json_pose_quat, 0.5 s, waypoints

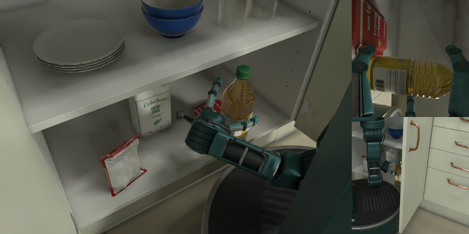R 309 252 134, 93 -33 -16, -4 -52 85, 148, tips 0 -86 152, 75 43 152, -75 43 151. Camera -367 229 739, 69 19 -69, 25 -97 -2
{"arm": {"position": [0.309, 0.252, 0.134], "rotation": [0.415, 0.715, 0.262, 0.497], "gripper": 0.148, "thumb": [0.000, -0.086, 0.152], "index": [0.075, 0.043, 0.152], "middle": [-0.075, 0.043, 0.151]}}

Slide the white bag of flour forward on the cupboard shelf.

{"arm": {"position": [0.267, 0.269, 0.149], "rotation": [0.412, 0.718, 0.263, 0.496], "thumb": [0.000, -0.086, 0.151]}}
